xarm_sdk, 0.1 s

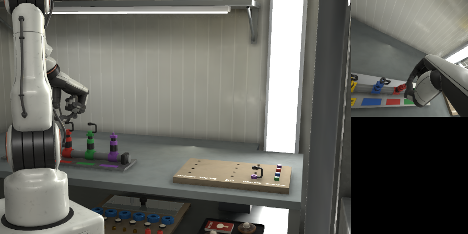R 401 411 141, 0 0 -100, 99 12 0, 0, tips 24 57 154, 27 73 155, 9 64 89, -15 61 80, -31 59 73. Base. Camera -445 -993 472, 69 70 -19, 71 -70 1
arm.set_servo_cartesian([400.7, 410.9, 141.3, 179.9, -0.2, 97.1])
arm.set_gripper_position(0)
arm.move_thumb(24.2, 56.9, 153.5)
arm.move_index(27.0, 72.5, 155.0)
arm.move_middle(9.2, 63.6, 89.5)
arm.move_ring(-14.5, 60.9, 79.7)
arm.move_little(-31.4, 59.3, 72.7)
base.move(0.0, 0.0, 0.0)

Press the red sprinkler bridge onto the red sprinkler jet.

arm.set_servo_cartesian([399.6, 410.7, 145.4, 180.1, 0.2, 97.1])
arm.set_gripper_position(2)
arm.move_thumb(25.2, 55.9, 153.5)
arm.move_index(27.0, 76.5, 156.0)
arm.move_middle(9.2, 62.6, 96.5)
arm.move_ring(-14.5, 60.9, 84.7)
arm.move_little(-30.4, 56.3, 76.7)
base.move(-0.2, 0.0, 0.0)
